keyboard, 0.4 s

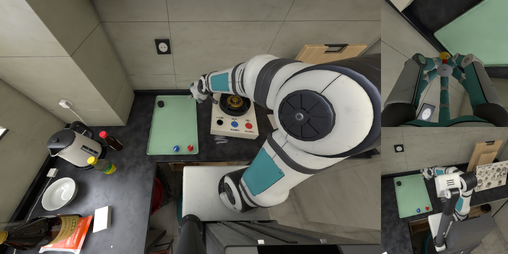R 36 537 572, -17 78 60, -98 -17 -6, 28, tips 0 -22 147, 21 -7 147, 13 18 147, -13 17 146, -20 -6 146. Base. Camera 759, 0 85 53, 100 0 0

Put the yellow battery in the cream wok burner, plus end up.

> d93 f5 s62 k18 e9 l3 x15
